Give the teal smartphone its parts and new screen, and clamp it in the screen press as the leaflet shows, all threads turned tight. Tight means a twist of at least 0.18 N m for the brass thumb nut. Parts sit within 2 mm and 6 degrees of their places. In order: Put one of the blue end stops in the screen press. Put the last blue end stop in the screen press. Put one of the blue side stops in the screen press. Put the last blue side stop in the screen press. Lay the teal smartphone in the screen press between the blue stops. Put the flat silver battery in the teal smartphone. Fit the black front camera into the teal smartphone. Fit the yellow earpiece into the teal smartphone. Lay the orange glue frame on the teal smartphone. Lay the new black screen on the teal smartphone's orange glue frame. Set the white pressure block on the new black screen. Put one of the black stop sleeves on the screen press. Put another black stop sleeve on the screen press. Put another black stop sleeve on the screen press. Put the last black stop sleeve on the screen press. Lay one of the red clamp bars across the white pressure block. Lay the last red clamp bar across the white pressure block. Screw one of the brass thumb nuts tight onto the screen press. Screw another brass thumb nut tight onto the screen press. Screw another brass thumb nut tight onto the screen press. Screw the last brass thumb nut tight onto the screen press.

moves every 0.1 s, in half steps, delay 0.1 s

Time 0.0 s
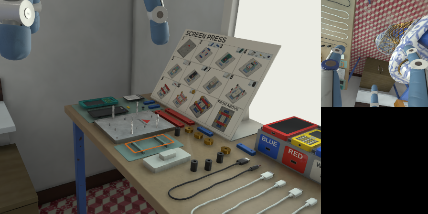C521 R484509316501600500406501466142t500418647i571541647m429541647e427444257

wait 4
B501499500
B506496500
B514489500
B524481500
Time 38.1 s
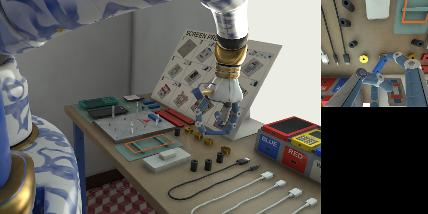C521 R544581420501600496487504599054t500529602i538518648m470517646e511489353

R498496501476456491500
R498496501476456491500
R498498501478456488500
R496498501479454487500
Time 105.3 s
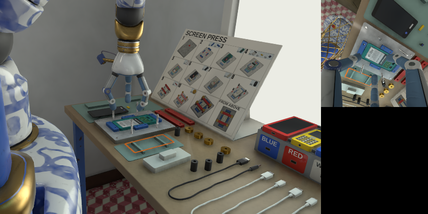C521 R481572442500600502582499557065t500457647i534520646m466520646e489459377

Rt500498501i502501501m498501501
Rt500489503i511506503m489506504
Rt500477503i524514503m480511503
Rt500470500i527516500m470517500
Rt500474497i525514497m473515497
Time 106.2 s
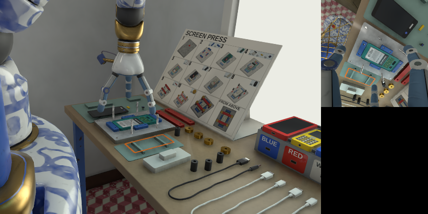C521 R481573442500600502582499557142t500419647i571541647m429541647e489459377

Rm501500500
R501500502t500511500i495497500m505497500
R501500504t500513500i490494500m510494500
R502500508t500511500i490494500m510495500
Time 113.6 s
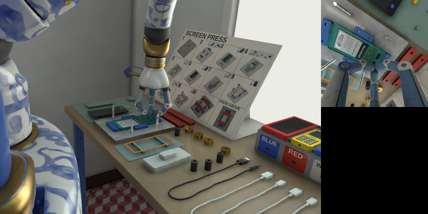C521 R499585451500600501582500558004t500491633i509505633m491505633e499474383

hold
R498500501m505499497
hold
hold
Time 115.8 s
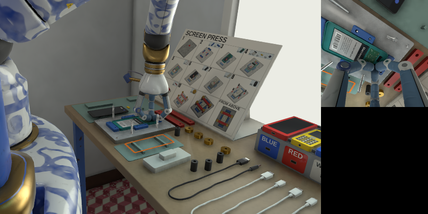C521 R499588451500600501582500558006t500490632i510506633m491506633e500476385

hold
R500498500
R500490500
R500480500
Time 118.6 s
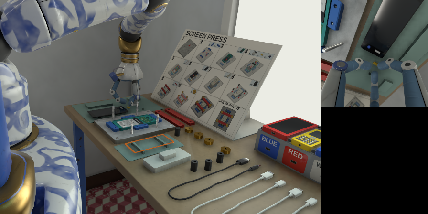C521 R477589483501600500445501583017t500484632i514508633m486508633e495496409

hold
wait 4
R500508500
R500514500499500502500
R500516500
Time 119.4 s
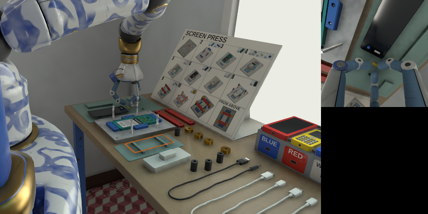C521 R477590483501600500445500583017t500484632i514508633m486508633e495496409

R500512500
hold
hold
hold
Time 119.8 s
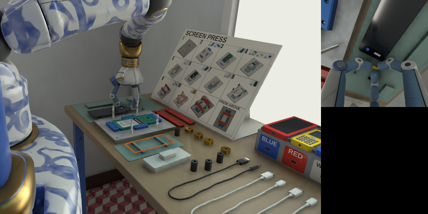C521 R477592483500600500445500583017t500484632i514508633m486508633e495498410

Rt500505500i496497500m504497500
hold
Rt500505500i495497500m504497500
Rt500504500i495498500m505498500
Rt500504500i495498500m505498500
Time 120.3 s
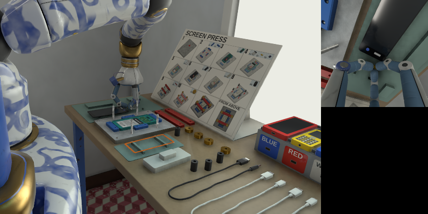C521 R477592483500600500445500583007t500489632i510505633m489506633e495498410

Rt500504500i500500499m501500499
Rt500500499i497499497m503499497
Rt500501498i494497495m505498495
R497494503
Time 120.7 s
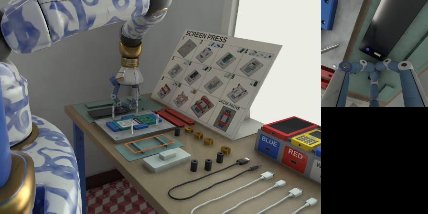C521 R477592483500600500445500583005t500492632i510505633m490505633e495498410

R490482509500498500500m505498497
R485486513500496500500i494498497
R482506516500494500500
R486516515
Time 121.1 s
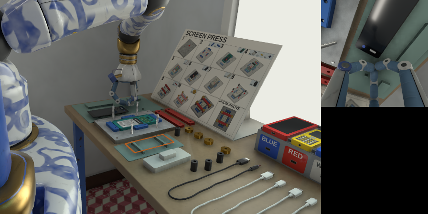C521 R475590485500600500443500582005t500492632i510504633m490504633e494498411

Rm506499497
R498502501
hold
hold
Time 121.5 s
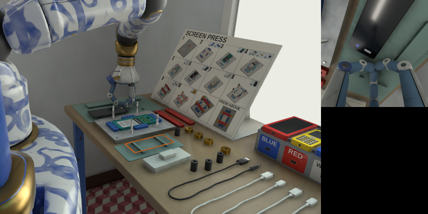C521 R474592487500600500442500582004t500492631i510504633m490504633e492499413

Ri497499499m503499499
Rt500501500i499500500m501500500
Rt500499500i501501500m499501500
Rt500498500i502501500m498501500
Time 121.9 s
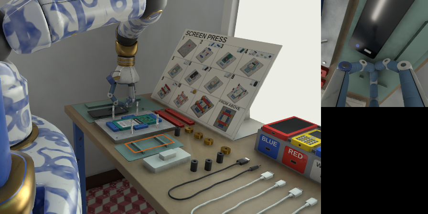C521 R474592487500600500442500582004t500492631i510504634m490504633e492499413

Rt500497500i503501500m497502500
Rt500493501i505503500m496503500
Ri503503499
Rt500495501i502503499
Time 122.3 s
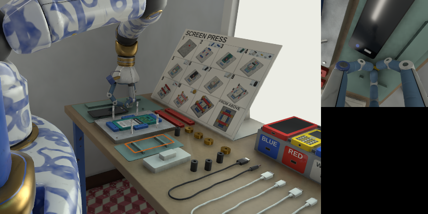C521 R474592487500600500442500582013t500487632i514506634m486506633e492499413

Rm500501499
hold
R500494500m500501500
R500484500
R500478500
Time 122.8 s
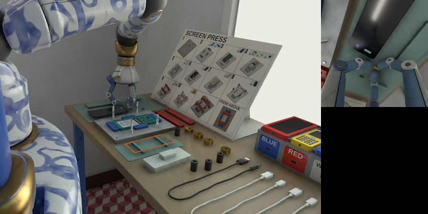C521 R474592487500600500442500582017t500484633i515508633m486508632e492499413

R500480500
R500486500
hold
hold
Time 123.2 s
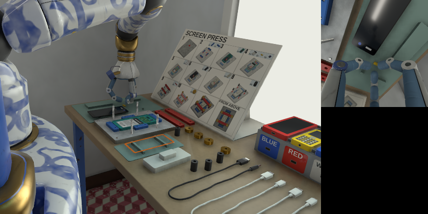C521 R474588487500600500442500582017t500484633i515508633m486508633e492497412

hold
R501498502502520499500
R501496502502544499500
R500496500500566500500
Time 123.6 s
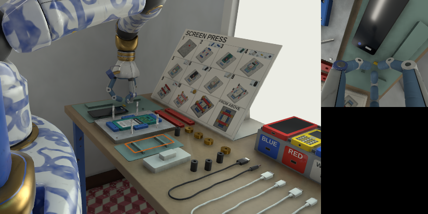C521 R474588487500600500447500585017t500484633i515508633m486508633e492497412

R498498501500582500500
R501498502500588500500
R501498502500590500500
R501498502500590500500
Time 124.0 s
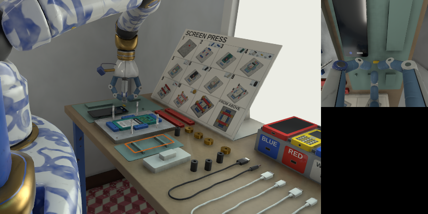C521 R474587487500600500501500600017t500484633i515508633m486508633e490493413

R499498502500590500500
R500498500500588500500
R500500500500582500500
R498508501500556500500
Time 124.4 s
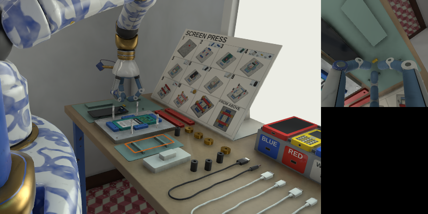C521 R474587487501600501563499578017t500484633i515508633m486508633e488490414

R499516502500528500500
R501512502500510500500
hold
hold
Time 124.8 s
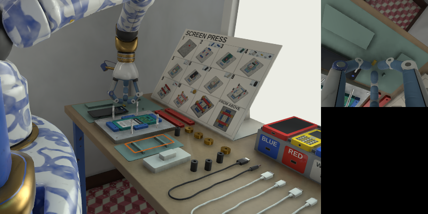C521 R474589488501600500582499558017t500484633i515508633m486508633e487490415

hold
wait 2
R498506501
R496514501
R497516503
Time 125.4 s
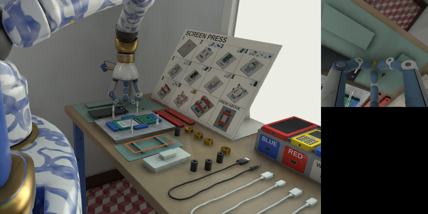C521 R474590488501600500581499558017t500484633i515508633m486508633e487490415

R498512501
R500508500
hold
hold
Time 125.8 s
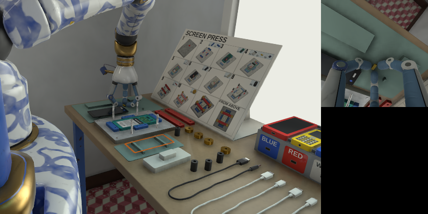C521 R473592488501600500581499558017t500484633i515508633m486508633e486492416

hold
Rt500505500i495498500m505498500
hold
Rt500505500i495497500m505497500
Rt500505500i495497500m505497500
Rt500500499i499499500m501499500
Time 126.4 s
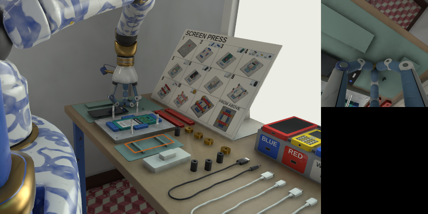C521 R473592488501600501581499558008t500488633i511506633m490506633e486492416

Rt500501498i496498496m504498496
Rt500502497i496497495m505497495
Rt500502498i496498496m504498496
Rt500502499
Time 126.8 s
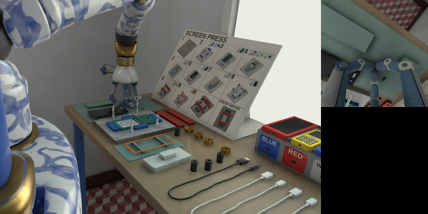C521 R473592488501600501581499558008t500488632i510506633m490506633e486492416

R500498500
R500496500
R500492500
R500482500
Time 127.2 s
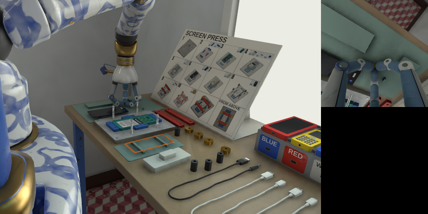C521 R473592488501600501581499558008t500488632i510506633m490506633e486492416

R501468498
R509456487
R520448471e508454466
R537452451
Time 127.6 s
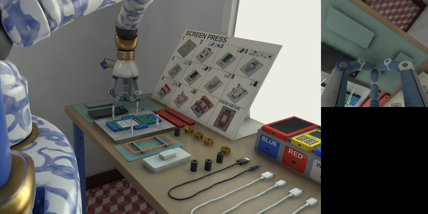C521 R474586487501600501581499558008t500488632i510506633m490506633e487488414

R550462430
R560472417
R561476412
R556484418
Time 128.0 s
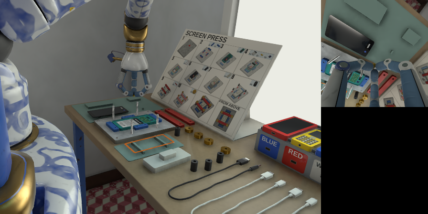C521 R484577473501600501581499558008t500488632i510506633m490506633e492477400

R551500426
R539522444
R525542465
R512548484
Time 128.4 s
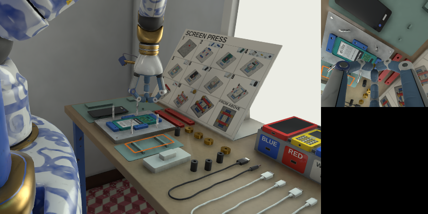C521 R495577458500600501582499558008t500488632i510506633m490506633e497473387

R504540493
R499526498500500500500
hold
hold
